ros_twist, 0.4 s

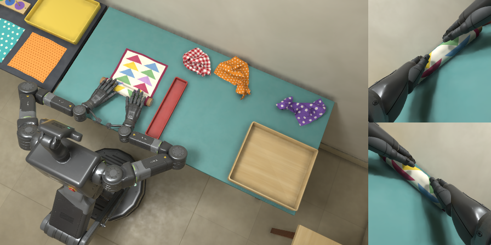R 464 -76 -2, 50 12 -86, 84 19 51, 30, tips 55 104 74, 27 143 97, 4 154 102, -17 145 98, -40 123 85. L 464 88 -7, 51 -11 -86, -84 17 -52, 29, tips 55 -104 74, 27 -143 96, 4 -153 102, -18 -145 98, -40 -123 85. Base. Camera 71 -559 1626, 25 11 -96, 43 -90 1

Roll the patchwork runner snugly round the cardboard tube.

right_twist: {linear: {x: 0.017, y: 0.000, z: -0.002}, angular: {x: 0.00, y: 0.00, z: 0.00}}
right_gripper: {position: 0.030}
right_thumb: {thumb_x: 0.000, thumb_y: 0.000, thumb_z: 0.000}
right_index: {index_x: 0.000, index_y: 0.000, index_z: 0.000}
right_middle: {middle_x: 0.000, middle_y: 0.000, middle_z: 0.000}
right_ring: {ring_x: 0.000, ring_y: 0.000, ring_z: 0.000}
right_little: {little_x: 0.000, little_y: 0.000, little_z: 0.000}
left_twist: {linear: {x: 0.017, y: 0.001, z: -0.004}, angular: {x: 0.00, y: 0.00, z: 0.00}}
left_gripper: {position: 0.029}
left_thumb: {thumb_x: 0.000, thumb_y: 0.000, thumb_z: 0.000}
left_index: {index_x: 0.000, index_y: 0.000, index_z: 0.000}
left_middle: {middle_x: 0.000, middle_y: 0.000, middle_z: 0.000}
left_ring: {ring_x: 0.000, ring_y: 0.000, ring_z: 0.000}
left_little: {little_x: 0.000, little_y: 0.000, little_z: 0.000}
cmd_vel: {linear: {x: 0.000, y: 0.000}, angular: {z: 0.000}}
